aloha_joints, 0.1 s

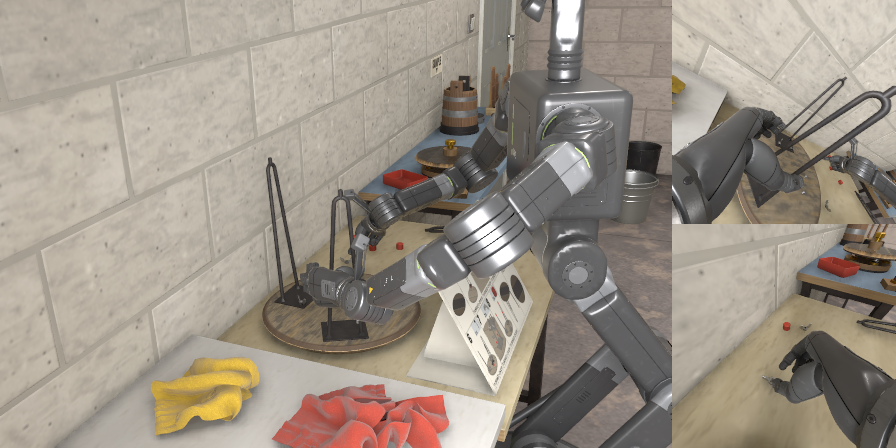R joints 15 42 -41 100 -5 -96 149, 433 -391 48, 52 -11 -85, -21 -98 0, 7, tips 15 31 124, 15 62 126, 6 43 75, -10 40 66, -22 39 60. L joints 81 54 -121 96 47 29 108, 452 105 218, -19 -95 -23, -98 19 4, 80, tips 15 1 124, 21 -94 125, 4 -94 126, -13 -95 122, -27 -95 107. Torso joints 331. Base. Camera 381 1360 818, 5 -93 -37, -100 -4 -4
[1.411, 0.939, -2.120, 1.683, 0.812, 0.509, 1.884, 0.83, 0.015, 0.001, 0.124, 0.021, -0.094, 0.125, 0.004, -0.094, 0.126, -0.013, -0.095, 0.122, -0.027, -0.095, 0.107, 0.270, 0.733, -0.707, 1.748, -0.085, -1.674, 2.605, 0.07, 0.015, 0.031, 0.124, 0.015, 0.062, 0.126, 0.006, 0.043, 0.075, -0.010, 0.040, 0.066, -0.022, 0.039, 0.060, 0.331, 0.000, 0.000, 0.000]

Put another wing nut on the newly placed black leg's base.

[1.411, 0.939, -2.120, 1.683, 0.812, 0.510, 1.884, 0.83, 0.015, 0.001, 0.124, 0.021, -0.094, 0.125, 0.004, -0.094, 0.126, -0.013, -0.094, 0.122, -0.027, -0.095, 0.107, 0.271, 0.730, -0.709, 1.740, -0.087, -1.668, 2.606, 0.07, 0.015, 0.031, 0.125, 0.015, 0.062, 0.126, 0.006, 0.043, 0.075, -0.010, 0.040, 0.066, -0.021, 0.039, 0.060, 0.331, 0.000, 0.000, 0.000]
